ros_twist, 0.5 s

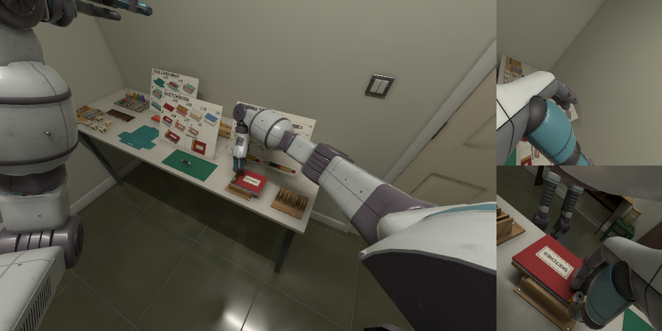R 705 -243 80, 0 -1 -100, -76 64 0, 22, tips 22 37 153, 34 79 155, 9 79 154. L 717 19 691, 47 -83 -30, -86 -51 4, 119, tips 21 14 152, 30 -130 154, 6 -130 154. Base. Head -22 46. Camera 103 -30 749, 64 -26 -72, -38 -93 0

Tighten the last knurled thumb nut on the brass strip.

right_twist: {linear: {x: -0.001, y: 0.000, z: -0.001}, angular: {x: 0.00, y: 0.00, z: -0.91}}
right_gripper: {position: 0.005}
right_thumb: {thumb_x: 0.001, thumb_y: 0.024, thumb_z: -0.005}
right_index: {index_x: -0.002, index_y: -0.014, index_z: -0.003}
right_middle: {middle_x: 0.000, middle_y: -0.013, middle_z: -0.004}
left_twist: {linear: {x: 0.000, y: 0.000, z: 0.000}, angular: {x: 0.00, y: 0.00, z: 0.00}}
left_gripper: {position: 0.119}
left_thumb: {thumb_x: 0.000, thumb_y: 0.000, thumb_z: 0.000}
left_index: {index_x: 0.000, index_y: 0.000, index_z: 0.000}
left_middle: {middle_x: 0.000, middle_y: 0.000, middle_z: 0.000}
cmd_vel: {linear: {x: 0.000, y: 0.000}, angular: {z: 0.000}}
head: {pan: 0.00, tilt: 0.00}
